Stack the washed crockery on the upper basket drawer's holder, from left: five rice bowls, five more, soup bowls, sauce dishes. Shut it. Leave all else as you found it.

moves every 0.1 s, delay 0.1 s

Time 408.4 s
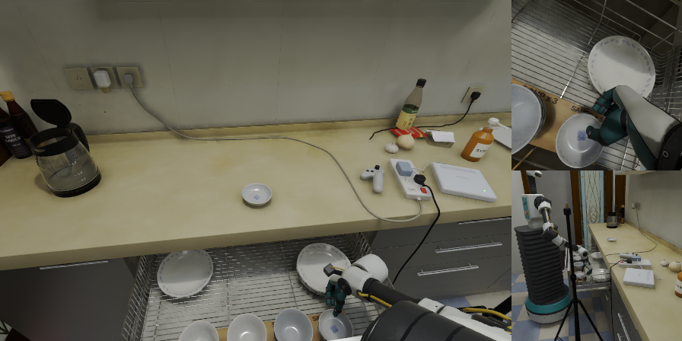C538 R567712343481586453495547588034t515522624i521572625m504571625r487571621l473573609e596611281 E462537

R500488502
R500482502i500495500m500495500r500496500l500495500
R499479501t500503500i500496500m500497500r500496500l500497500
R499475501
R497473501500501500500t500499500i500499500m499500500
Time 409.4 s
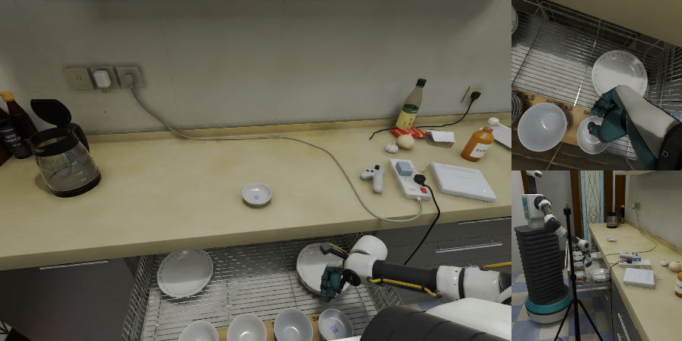C538 R555692344466580450505555584016t515531623i521562625m504563625r487565621l472567609e605591291 E462537

R462480499490514508500
R462479499490514507500
R462478499489514506500
R461477500488514506500
R461475502488513506500
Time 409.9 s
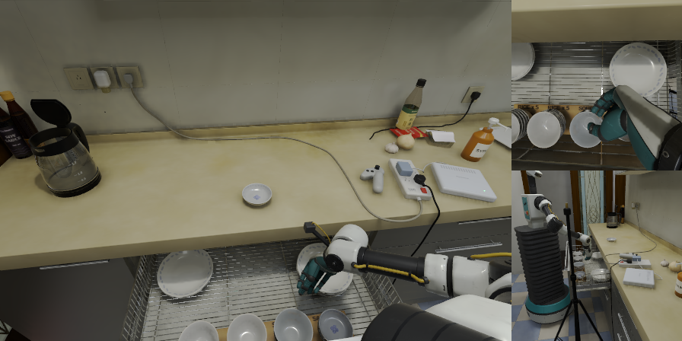C538 R535680344443564448517571568019t515530624i521564625m504564625r487565621l472567609e603593294 E462537

R461473503488513505500
R460470505488513504500
R460468508488513502500
R462466512489512501500
R464464517491512501500
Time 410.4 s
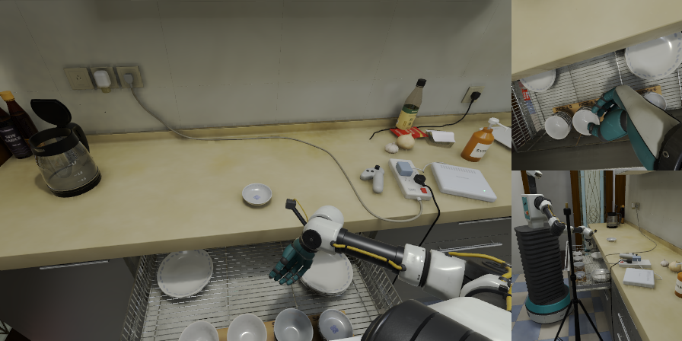C538 R516666347429551451526583549019t515530624i521564625m504564625r487565621l472567609e598599297 E462537

R468463521492512500500
R472463527494511498500
R476464532496511497500
R482466536498511496500
R487467540499512495500
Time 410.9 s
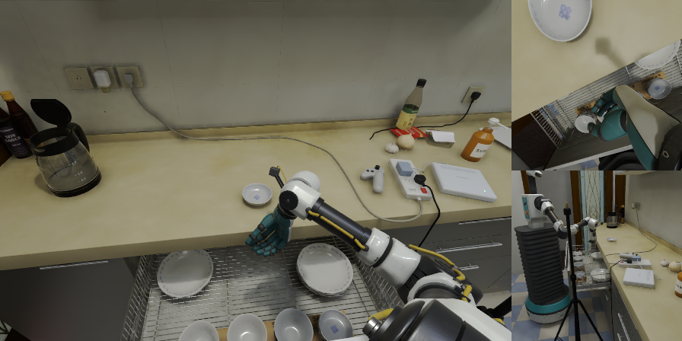C538 R501648361421548462536587533019t515530624i521564625m504564625r487565621l472567609e583610305 E462537

R492469543499512495500
R497472544499512494500
R503476546500513493500
R509480546500514493500
R517487546499514493500
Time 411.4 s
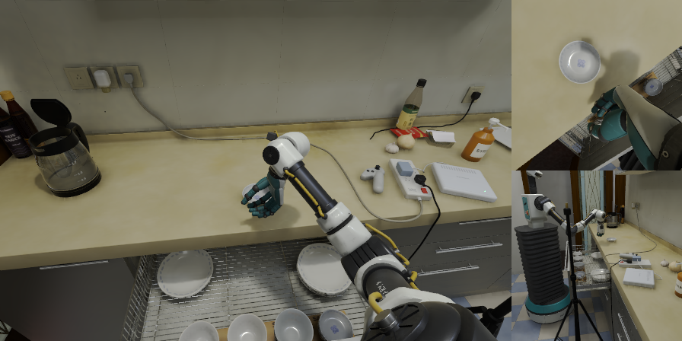C538 R500634385420555479552583521019t515530624i521564625m504564625r487565621l472567609e561612317 E462537

R524494543498514492500
R531502538498513492500
R534509532499512492500
R530514524500509493500
R522515517501507494500
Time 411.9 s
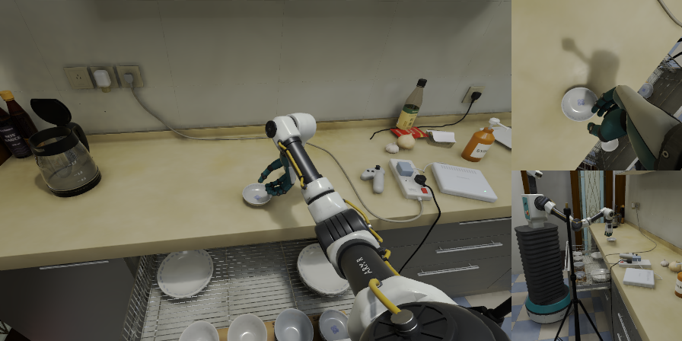C538 R514635406424565494565576505019t515530624i521564625m504564625r487565621l472567609e548604328 E462537

R512510509
R506505503501502498500
hold
hold
hold
hold
